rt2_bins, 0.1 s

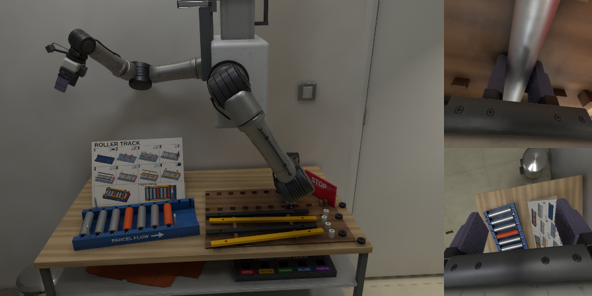R 635 -90 540, 50 0 -87, 0 -100 0, 94. L -216 -67 28, 0 0 -100, -100 0 0, 30. Base. Camera 95 1270 810, -2 -93 -37, -100 4 -3

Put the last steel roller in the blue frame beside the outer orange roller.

0 128 128 128 128 128 128 0 128 128 135 128 128 128 189 128 128 128
